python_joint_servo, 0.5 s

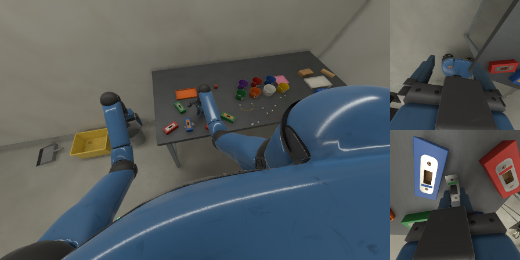R joints 9 26 73 5 -100 73, 585 -279 25, -1 8 -100, -99 -15 0, 25. L joints -6 32 82 0 -114 6, 605 160 124, 0 0 -100, 0 -100 0, 94. Torso joints 730. Camera 91 -26 788, 45 -19 -87, -40 -92 0
right.servo_j([0.161, 0.458, 1.269, 0.083, -1.748, 1.274])
right.gripper.move(0.025)
left.servo_j([-0.106, 0.552, 1.432, 0.000, -1.983, 0.106])
left.gripper.move(0.094)
torso.move(0.730)

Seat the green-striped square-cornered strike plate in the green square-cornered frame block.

right.servo_j([0.214, 0.422, 1.433, 0.037, -1.857, 1.426])
right.gripper.move(0.022)
left.servo_j([-0.108, 0.552, 1.432, -0.001, -1.983, 0.108])
